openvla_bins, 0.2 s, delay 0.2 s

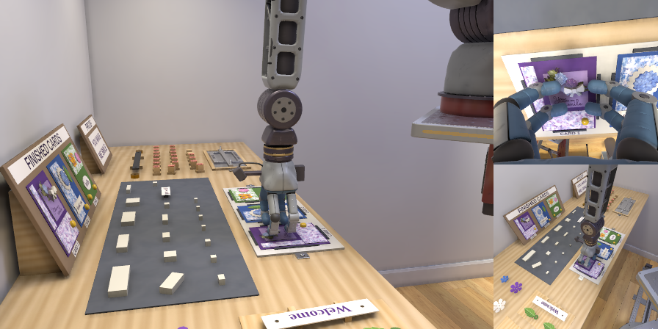R 64 134 878, 1 97 24, -14 -24 96, 36, tips 18 -28 131, 18 24 130, -18 21 130, -18 -21 130. Base. Camera 351, 0 -97 -24

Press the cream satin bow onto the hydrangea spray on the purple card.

131 128 128 128 118 125 78 128 128 128 128 128 128 128 128 128 128 128 128 128 128 128
